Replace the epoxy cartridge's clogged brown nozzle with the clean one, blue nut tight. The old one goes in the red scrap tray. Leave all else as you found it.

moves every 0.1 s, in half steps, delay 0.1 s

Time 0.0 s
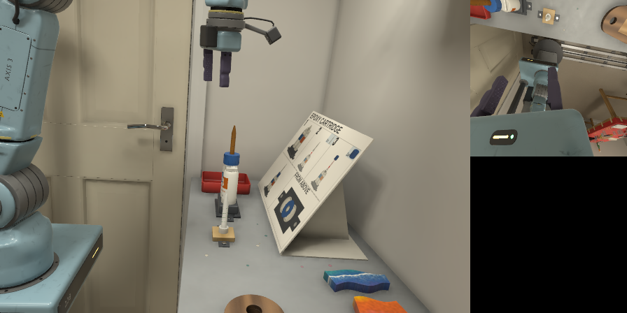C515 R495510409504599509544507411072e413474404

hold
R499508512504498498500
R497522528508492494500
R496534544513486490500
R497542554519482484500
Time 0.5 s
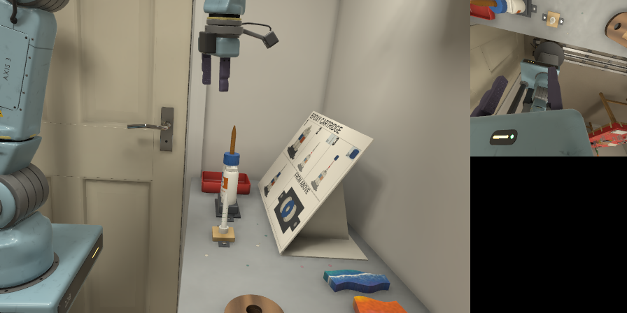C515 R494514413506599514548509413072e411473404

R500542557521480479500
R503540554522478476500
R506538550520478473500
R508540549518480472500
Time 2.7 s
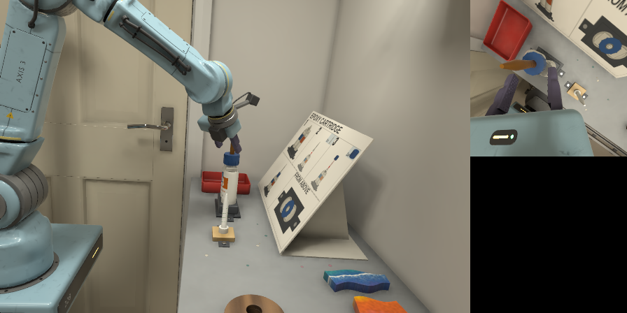C515 R507553449538581545577500436052e416474407

R510534522
R501518513
R499508507
hold
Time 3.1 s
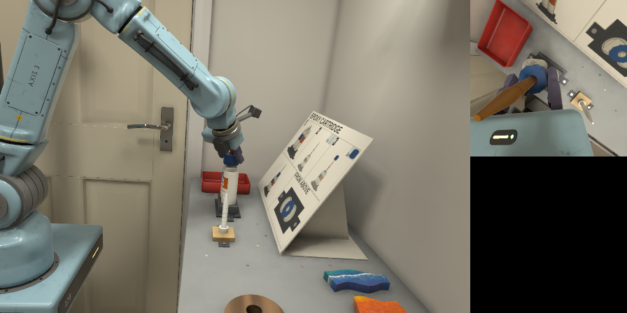C515 R509559454537581545577500437052e423476409

hold
R500500500500500500460
R500500500500500500460
R500500500500500500460
R500500500500500500460
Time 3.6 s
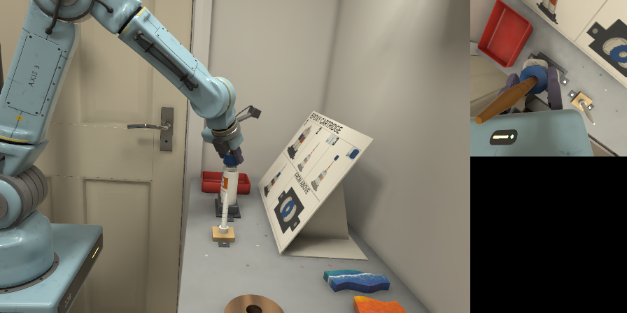C515 R509559454537581545577500437045e423476409

R502500499500500500461
hold
hold
hold
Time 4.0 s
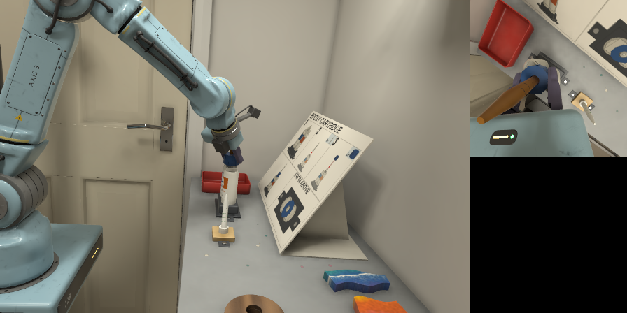C515 R508559454537581546577500437038e423476409

R503500501500490500500
R504500503500476500500
R503498507500456500500
R502498510500438500500
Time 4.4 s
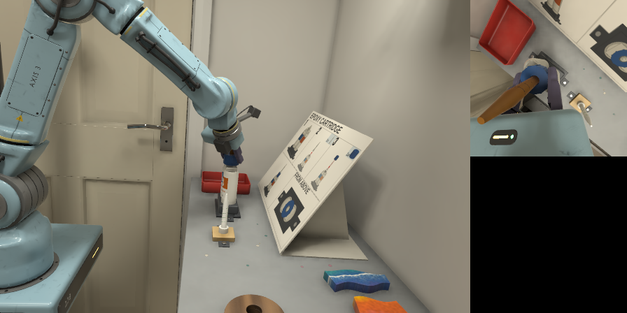C515 R508559454533581549583500444038e425477408

R500498513500420500500
R498498514500410500500
R494498516503404501500
R493498514503404501500e587552484
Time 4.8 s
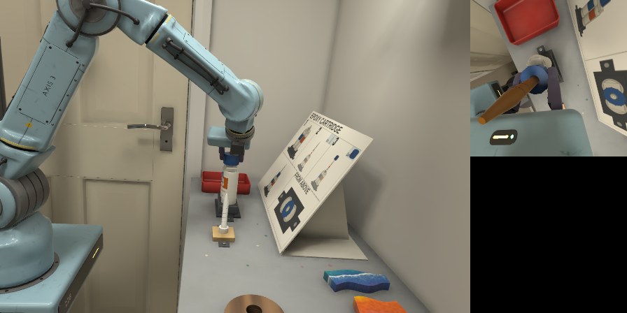C515 R508559457502581558600500497038e438482404

R490498511503406501500
R489498510503404501500
R486498507503404501500
R486498504503406501500
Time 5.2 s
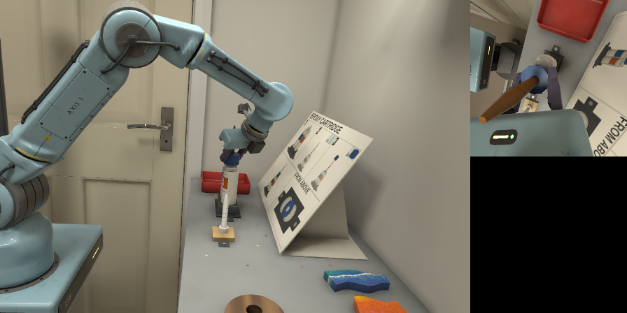C515 R506559460463581544577500564038e455494403

R485498500501408502500
R486498498501408502500
R487498495501410502500
R488498493501412502500
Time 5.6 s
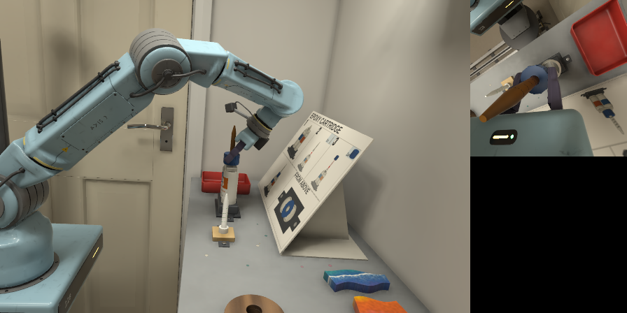C515 R502559461443581509516500599038e466504411

R490498489501412502500
R492498488501412502500
R493498486501410502500
R495498485501406502500
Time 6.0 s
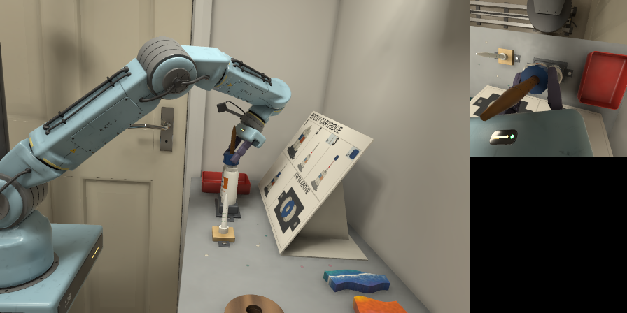C515 R499559459449581472453500588038e466505420

R499498483501404502500e469472510
R500498482501402502500e468468493
R505496482501404502500e466464483
R508496483501402502500e460460472
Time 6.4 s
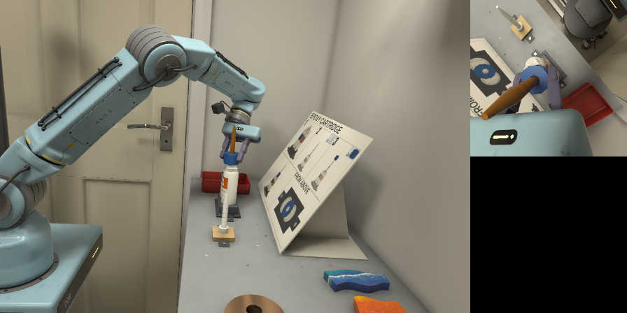C515 R498559456479581445407501536038e459499422

R510496484499402503500e458460462
R511496486499404503500e458462453
R513496490499410503500
R514496491499420503500
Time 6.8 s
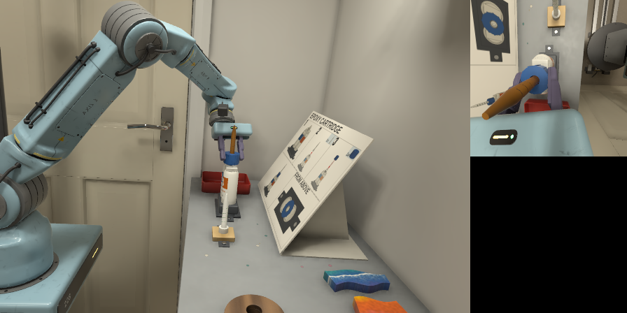C515 R500559452521581445406501465038e450491414

R511496495499438503500
R507496497499458503500
R504496500499476503500
R503496501499490503500
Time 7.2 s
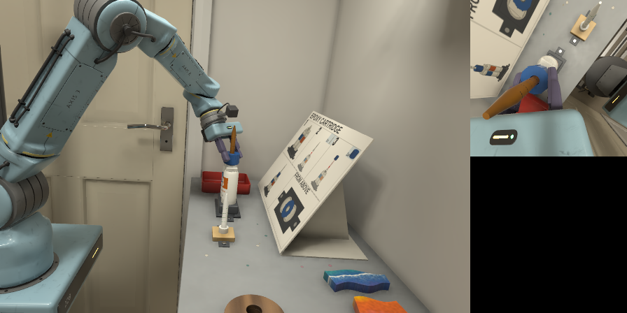C515 R502559451544581461433501426038e443485405

hold
hold
R500500500500500500500
hold
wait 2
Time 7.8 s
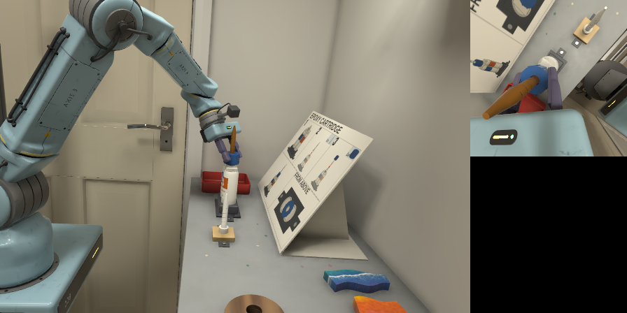C515 R502559451546581463437501422038e442485404

R500500500500500500514
hold
hold
hold
hold
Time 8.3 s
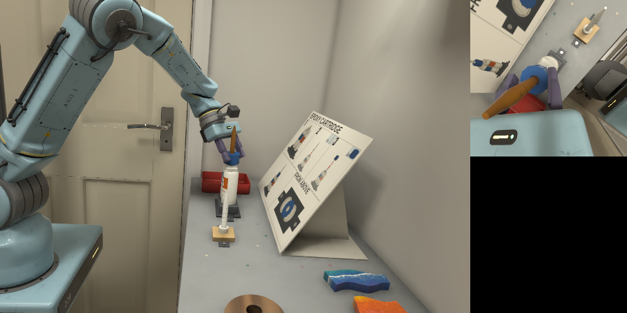C515 R502559451546581463437501422052e442485404

R500498500500502500500
R497498499498504501500
R495498498498516501500
R490498498500532500500
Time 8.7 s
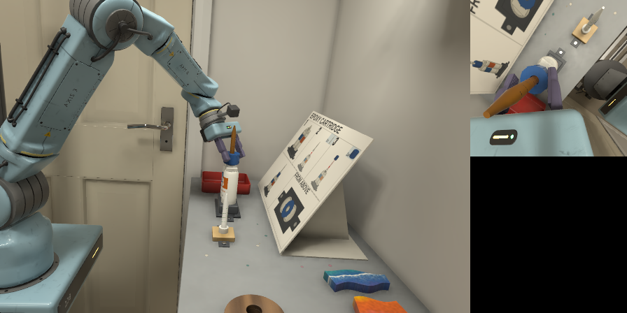C515 R501559450545581461435500424052e442485405

R488500503500552500500
R486500507500570500500
R488502512498582501500e544534548
R489500514498586501500e548540546
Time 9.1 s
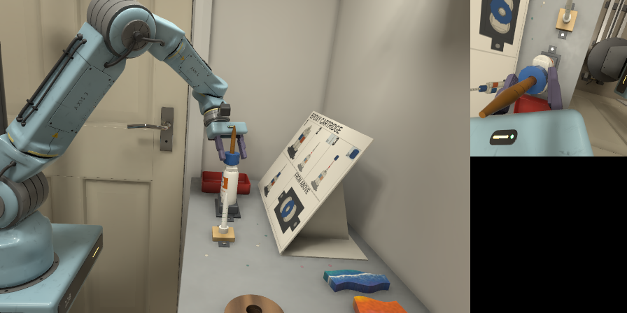C515 R499558451524581447409500459052e446488412

R493502519500590500500e543540544
R494500520500590500500e540540539
R498500519498590501500e540540530
R502502519498588501500e539538517
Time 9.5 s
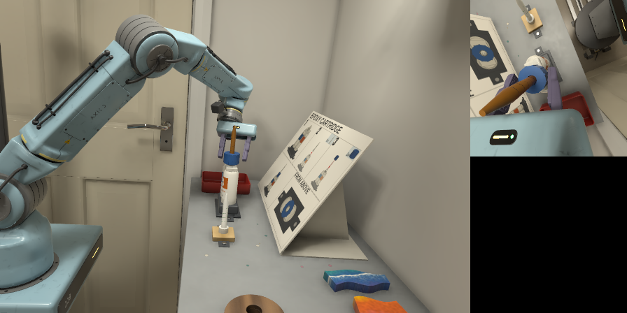C515 R497558455485581444403500526052e456496421

R505502520500588500500
R508502518500590500500
R511500515500590500500
R514500511501588502500
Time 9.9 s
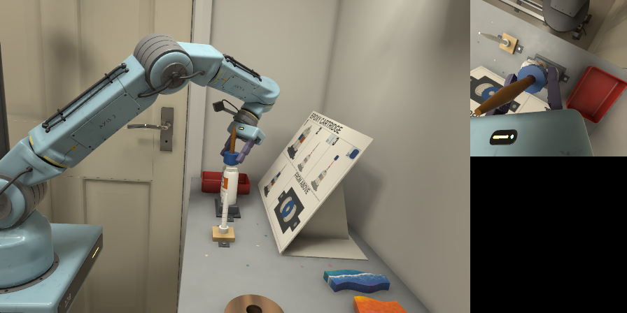C515 R499559460453581466441500581052e464504423

R514500511501588502500e519512456
R518500509500588500500e510502451
R518500505500586500500
R519500502500588500500
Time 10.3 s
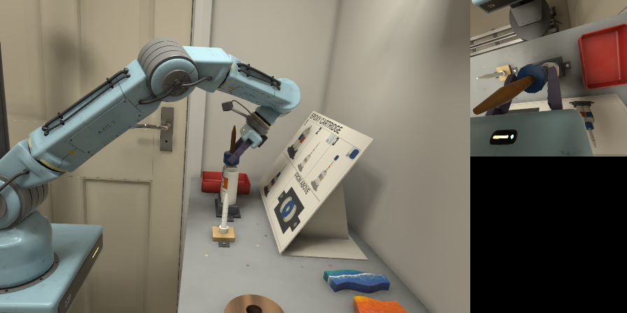C515 R502559462441581502503500600052e468506414

R520500500500592500500
R520500495499592498500
R518500492499590498500
R517500490499590498500
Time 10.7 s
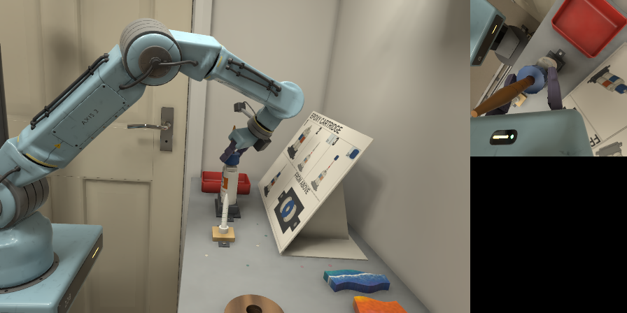C515 R506559461455581538566501575052e461499406

R514500487499590498500
R512500483499590498500
R510500480499590498500
R505500478499590498500
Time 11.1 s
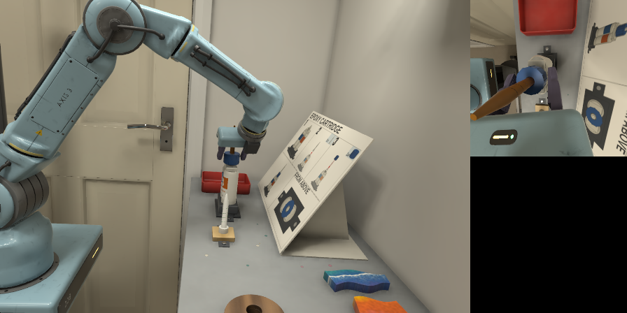C515 R510559459489581558599501517052e447488403

R501500478499588498500
R497500479499584498500
R493500486499570498500
R491500491497554499500
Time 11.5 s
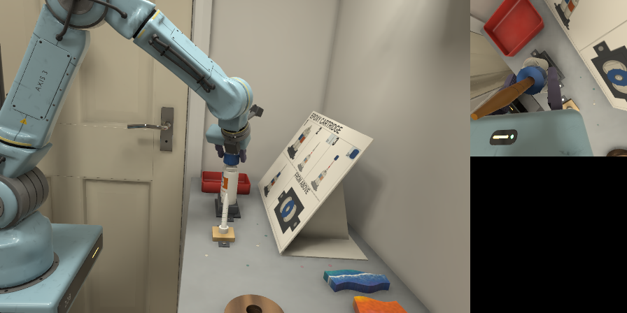C515 R510559454526581553589501455052e430479407

R493500494497534499500
R495500498499516498460
R496500500499504498460
R498500501500500500460
